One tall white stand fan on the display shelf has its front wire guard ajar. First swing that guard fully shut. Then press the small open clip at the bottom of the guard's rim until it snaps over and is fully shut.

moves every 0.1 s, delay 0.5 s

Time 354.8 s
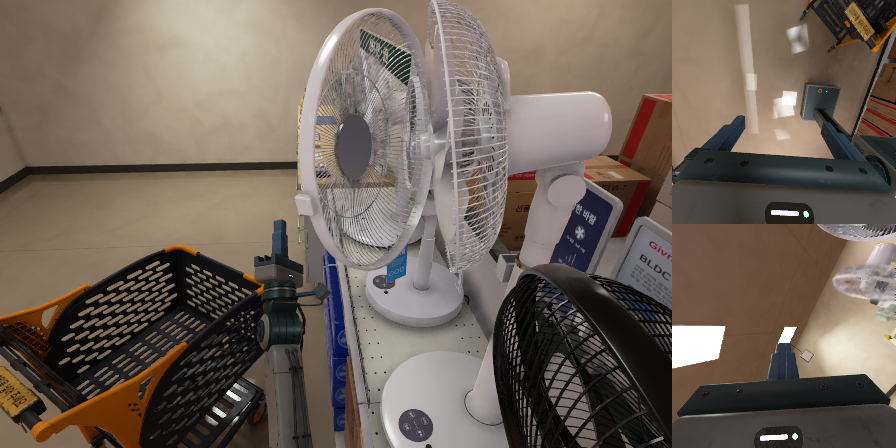C530 R476600423503431572538567563000e483673300 L205575321500600500600500508110e214546235

R519507477528513526500
R514508478526512525500
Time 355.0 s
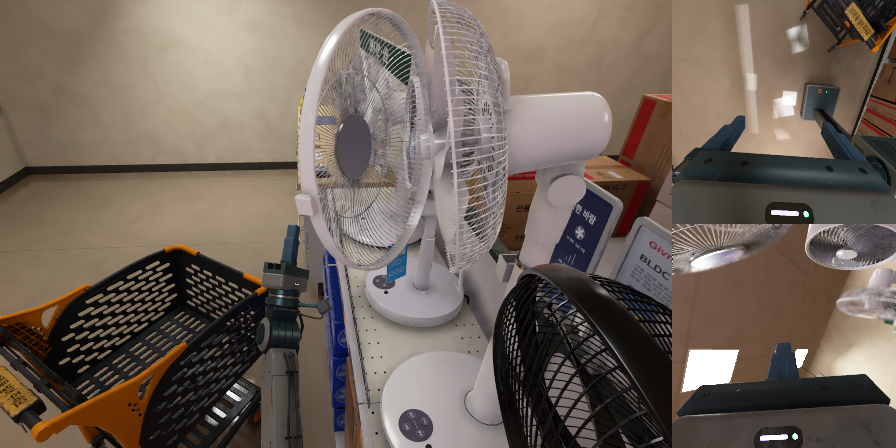C530 R482601421519422560534562571000e476679305 L205575322500600500600500508110e214546235

R509508480524511523500
R505507483519509519500
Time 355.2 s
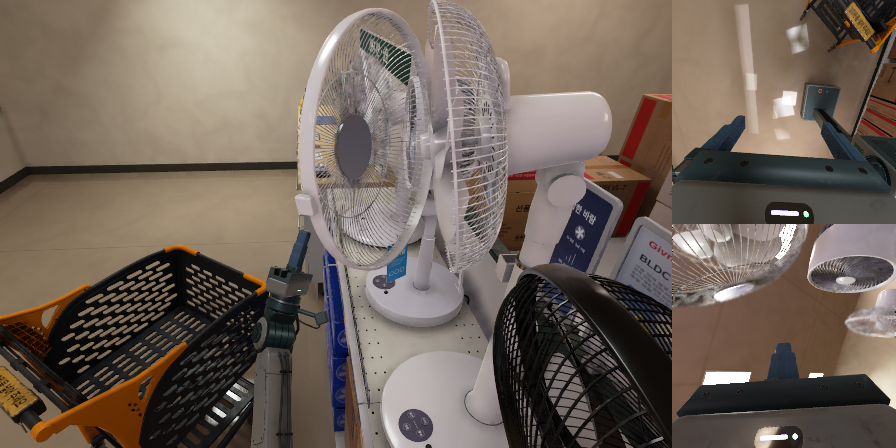C530 R487603418536418544530555578000e469684310 L205575322500600500600500508110e214546235

R502506487514506514500
R501503492508504508500
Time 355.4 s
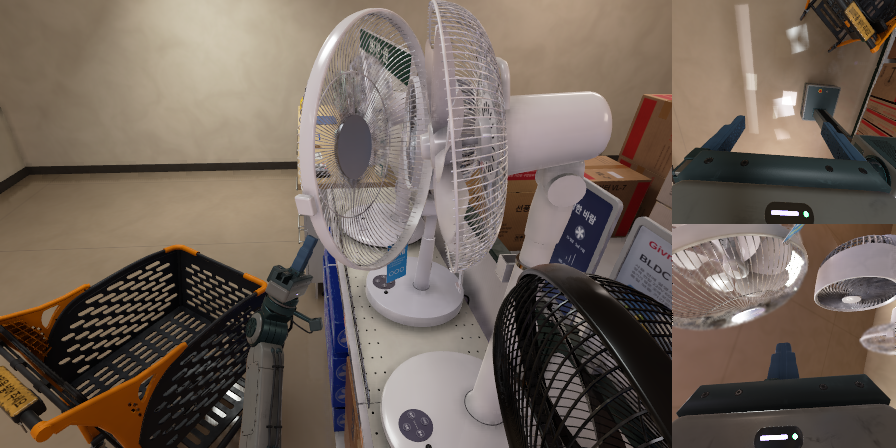C530 R491604414550418528529546584000e462686316 L205575321500600500600500508110e214546235

R501501496504502504500
hold
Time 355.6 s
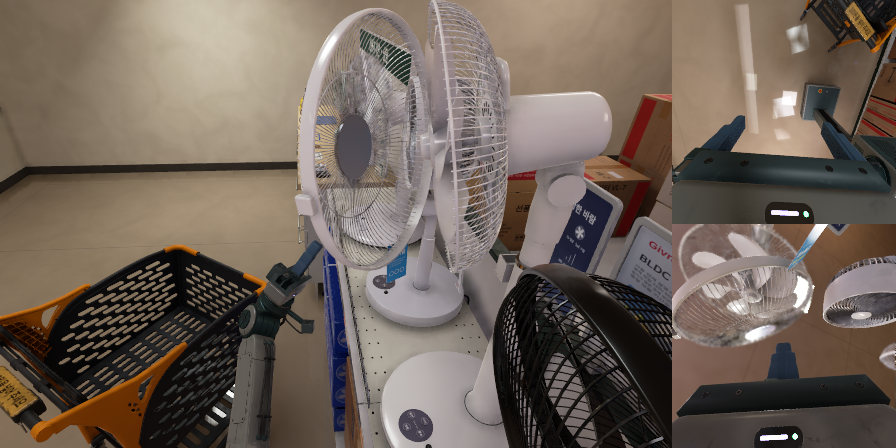C530 R493606411562423512529537588000e456687322 L205575322500600500600500508110e214546235

R501499498
hold
